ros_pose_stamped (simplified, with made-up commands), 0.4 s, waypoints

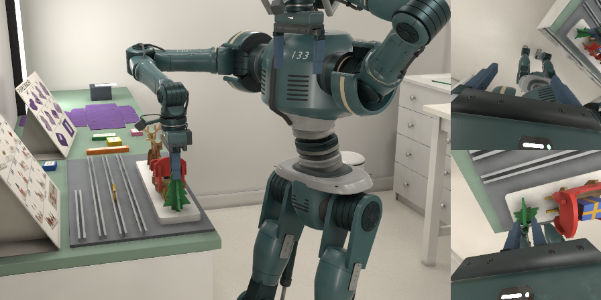R 376 -136 131, 0 0 -100, -40 -91 0, 22. L 237 166 431, 0 0 -100, 0 -100 0, 110. Base. Camera 1205 1122 620, -60 -75 -27, -78 62 -1
right_pose: {position: {x: 0.3755, y: -0.1361, z: 0.1315}, orientation: {x: -0.979, y: 0.206, z: 0.002, w: 0.002}}
right_gripper: {position: 0.0223}
left_pose: {position: {x: 0.2366, y: 0.1657, z: 0.4310}, orientation: {x: 1.000, y: 0.001, z: 0.000, w: 0.001}}
left_gripper: {position: 0.1100}
base: {forward: 0.0000, left: 0.0000, turn_left: 0.000}

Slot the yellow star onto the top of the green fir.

right_pose: {position: {x: 0.3819, y: -0.1536, z: 0.1751}, orientation: {x: -0.990, y: 0.141, z: 0.002, w: 0.002}}
base: {forward: -0.0001, left: -0.0001, turn_left: 0.000}
